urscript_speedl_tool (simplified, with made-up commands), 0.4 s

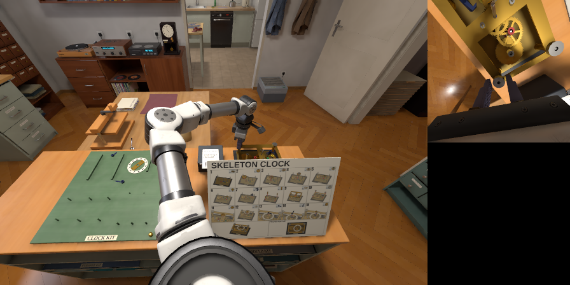R 130 582 565, 0 100 1, -33 1 -94, 31. Base. Camera 662, 0 71 70, 100 0 0

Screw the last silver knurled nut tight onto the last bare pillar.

speedl(in_tool([0.000, 0.001, 0.000, 0.01, 0.00, -2.07]), a=5)
rq_move(182)
set_base([0.000, 0.000, 0.000])
